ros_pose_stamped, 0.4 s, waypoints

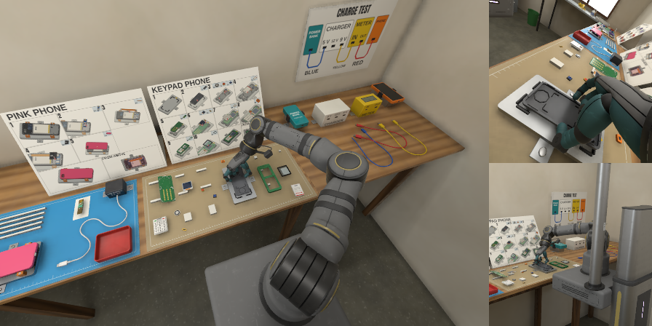R 447 4 23, -28 1 -96, 0 100 1, 31, tips 13 10 91, 13 69 92, 5 38 54. Base. Camera 11 133 692, 59 -21 -78, -33 -94 0
pose: {position: {x: 0.4470, y: 0.0044, z: 0.0228}, orientation: {x: 0.000, y: -0.990, z: -0.004, w: 0.144}}
gripper: {position: 0.0312}
thumb: {thumb_x: 0.0127, thumb_y: 0.0096, thumb_z: 0.0915}
index: {index_x: 0.0128, index_y: 0.0692, index_z: 0.0925}
middle: {middle_x: 0.0050, middle_y: 0.0378, middle_z: 0.0545}
base: {forward: 0.0000, left: 0.0000, turn_left: 0.000}

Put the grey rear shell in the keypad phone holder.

pose: {position: {x: 0.4458, y: 0.0046, z: 0.0133}, orientation: {x: 0.000, y: -0.985, z: -0.006, w: 0.175}}
gripper: {position: 0.0163}
thumb: {thumb_x: 0.0128, thumb_y: 0.0130, thumb_z: 0.0911}
index: {index_x: 0.0135, index_y: 0.0652, index_z: 0.0923}
middle: {middle_x: 0.0050, middle_y: 0.0378, middle_z: 0.0544}
